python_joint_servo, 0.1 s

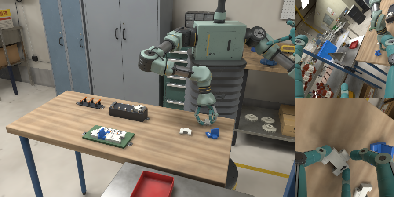R joints 81 37 -102 122 -143 82 -87, 450 -103 927, 24 17 -96, 89 -44 15, 46, tips 0 -37 146, 17 10 141, -28 21 146. L joints 37 43 26 136 -103 98 -137, 377 221 1320, 49 -86 -12, -83 -42 -37, 142, tips 0 82 147, 71 -41 147, -71 -41 147. Torso joints 443. Base. Camera 1535 -383 1571, -90 -2 -43, -2 100 -1
right.servo_j([1.420, 0.646, -1.784, 2.124, -2.501, 1.425, -1.519])
right.gripper.move(0.046)
right.move_thumb(0.000, -0.037, 0.146)
right.move_index(0.017, 0.010, 0.141)
right.move_middle(-0.028, 0.021, 0.146)
left.servo_j([0.646, 0.752, 0.452, 2.366, -1.801, 1.708, -2.395])
left.gripper.move(0.142)
left.move_thumb(0.000, 0.082, 0.147)
left.move_index(0.071, -0.041, 0.147)
left.move_middle(-0.071, -0.041, 0.147)
torso.move(0.443)
base.move(0.000, 0.000, 0.000)

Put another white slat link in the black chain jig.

right.servo_j([1.445, 0.685, -1.765, 2.178, -2.509, 1.483, -1.440])
right.gripper.move(0.031)
right.move_thumb(0.000, -0.026, 0.143)
right.move_index(0.017, 0.010, 0.142)
right.move_middle(-0.020, 0.005, 0.141)
